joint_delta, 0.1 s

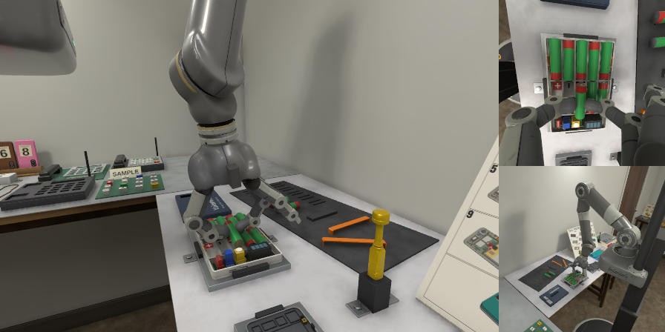R joints 1 55 -7 141 -20 -31 38, 368 -11 42, 15 10 -98, 98 -16 13, 10, tips 0 -20 158, 30 110 168, 0 14 160, -30 111 167. Torso joints 973. Camera 184 -407 270, 47 85 -24, 87 -49 -3

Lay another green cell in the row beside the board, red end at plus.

R500500500500499500500490t500502499i500500500m500497498r500500500
